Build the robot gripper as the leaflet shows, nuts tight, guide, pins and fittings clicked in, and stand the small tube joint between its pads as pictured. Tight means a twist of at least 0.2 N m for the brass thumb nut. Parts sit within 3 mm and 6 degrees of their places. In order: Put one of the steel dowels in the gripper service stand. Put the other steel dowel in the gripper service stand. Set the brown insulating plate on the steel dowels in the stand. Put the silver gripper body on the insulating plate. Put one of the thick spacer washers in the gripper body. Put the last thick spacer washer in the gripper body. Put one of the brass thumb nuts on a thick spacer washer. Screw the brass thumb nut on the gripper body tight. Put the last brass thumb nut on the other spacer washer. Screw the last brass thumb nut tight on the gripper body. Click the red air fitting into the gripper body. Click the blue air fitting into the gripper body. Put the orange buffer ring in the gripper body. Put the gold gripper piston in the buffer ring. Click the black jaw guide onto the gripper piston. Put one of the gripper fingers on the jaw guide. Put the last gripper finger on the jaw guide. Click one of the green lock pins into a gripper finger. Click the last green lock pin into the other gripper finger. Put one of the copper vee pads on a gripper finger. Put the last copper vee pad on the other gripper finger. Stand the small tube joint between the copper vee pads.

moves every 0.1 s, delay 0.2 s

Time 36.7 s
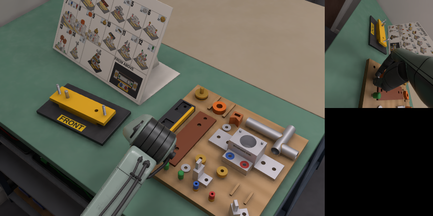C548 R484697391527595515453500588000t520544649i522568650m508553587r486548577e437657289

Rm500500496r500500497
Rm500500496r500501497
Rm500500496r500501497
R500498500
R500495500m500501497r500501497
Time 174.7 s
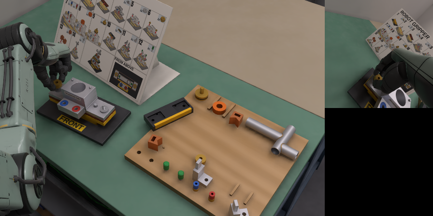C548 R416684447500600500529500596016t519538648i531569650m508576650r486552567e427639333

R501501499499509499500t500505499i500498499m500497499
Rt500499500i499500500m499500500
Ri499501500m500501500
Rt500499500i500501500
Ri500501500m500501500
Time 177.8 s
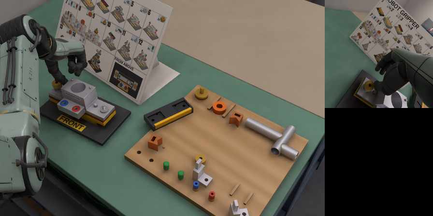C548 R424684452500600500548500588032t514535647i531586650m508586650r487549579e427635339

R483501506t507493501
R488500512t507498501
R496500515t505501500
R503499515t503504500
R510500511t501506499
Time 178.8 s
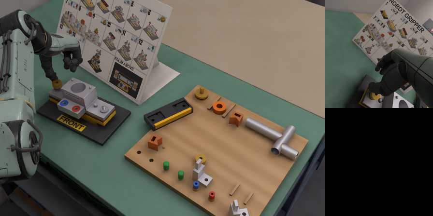C548 R421685458500600500548500588038t528528648i531586650m508586650r487549579e425631344

R499503480t489492501
R490503482t492488502
R483503490t497486503
R481503497t502487502
R482501506t507492502
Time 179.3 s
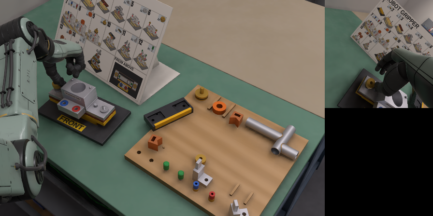C548 R422685450500600500548500588035t511532647i531586650m508586650r487549579e427636338

R488500512t509497501
R497500515t507501500
R503499515t505504500
R509499512t503506500
R514500507t501507499
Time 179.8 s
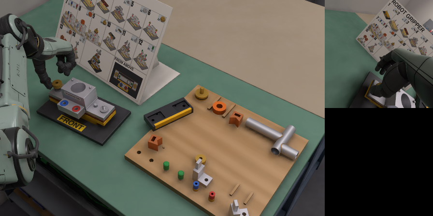C548 R416686455500600499548500588048t520519649i531586650m508586650r487549579e424633342

R517501500t499507499
R517500493t495506499
R514501487
R508501482t489499500
R499502480t488493501
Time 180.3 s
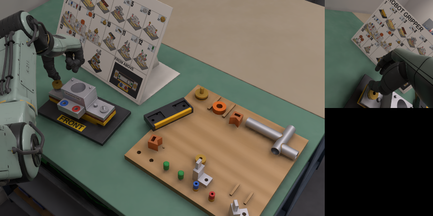C548 R423685457500600500548500587034t529533648i531586650m508586650r487549579e426632343

R491503481t489487502
R483504488t493483503
R481504495t500482503
R485502499t506487502
Rt509494501
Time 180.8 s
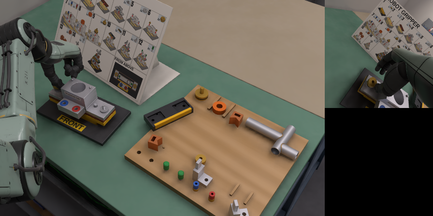C548 R421685450500600500548500588039t509528648i531586650m508586650r487549579e426636337

R500500500t506501500
Rt504506499
Rt502507499
R500500499
R498500503t500505500
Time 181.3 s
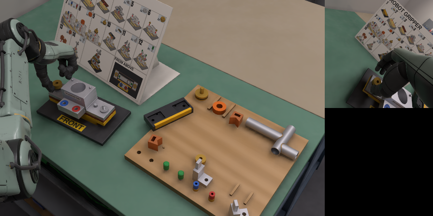C548 R418686450500600500548500588044t519522649i531586650m508586650r487549579e425636337

R494500509
R494500514t501505500
R499500517t502507499
R506500516t501508499
R513499511t500508499
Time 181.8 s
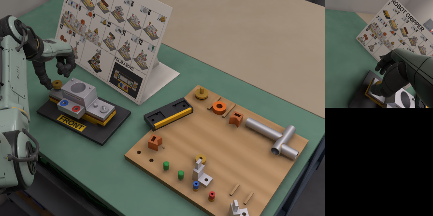C548 R416686454500600500548500588044t519522649i531586650m508586650r487549579e424634341

R517500504t498506499
R517500497
R514500490t494500500
R509501484t494496501
R502502482t494492501
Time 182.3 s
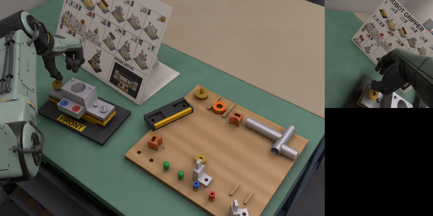C548 R423685457500600500548500588032t524535647i531586650m508586650r487549579e426632344

R494503482t495488502
R486503486t498485502
R481503493t502484503
R481501502t506487502
R484500510t508494501
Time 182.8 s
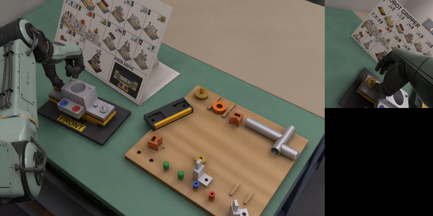C548 R422686450500600500548500588038t511528648i531586650m508586650r487549579e427636337

R492500515t506499500
R500500516t502505500
R507499513t500507499
R512500509t499507499
R515500504t498507499
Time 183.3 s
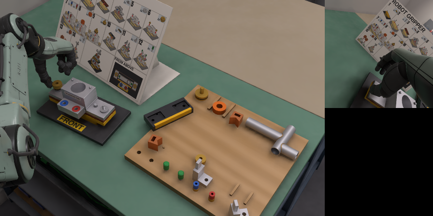C548 R417686456500600499548500588046t521521649i531586650m508586650r487549579e424632342

R517500497t495506499
R516500490t492504499
R513501483t489500500
R504503480t489494501
R494503481t492489502
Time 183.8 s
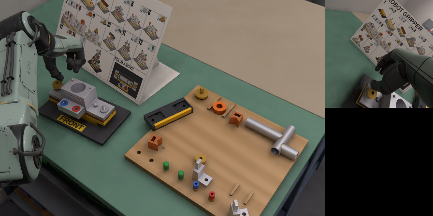C548 R423685456500600500548500587031t524536647i531586650m508586650r487549579e426632343

R486502487t497487502
R482502494t502488502
R482501502t505491501
R485500509t508496501
R492500514t507501500
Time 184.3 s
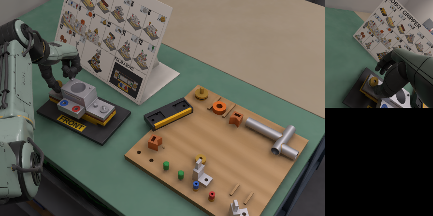C548 R419686450500600500548500588044t512523649i531586650m508586650r487549579e426636337

R499500516t505504500
R506500514t503505500
R512500510t501506500
R516500503t500506499
R518499496t497504499
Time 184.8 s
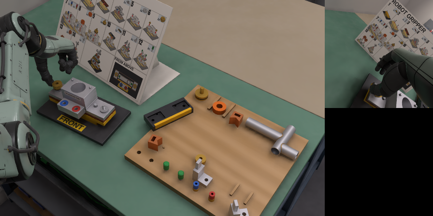C548 R417686457500600500548500588045t523522649i531586650m508586650r487549579e424632344

R515500490t493504499
R511501484t490500500
R504502480t489495501
R496503479t489489502
R486503482t493485502
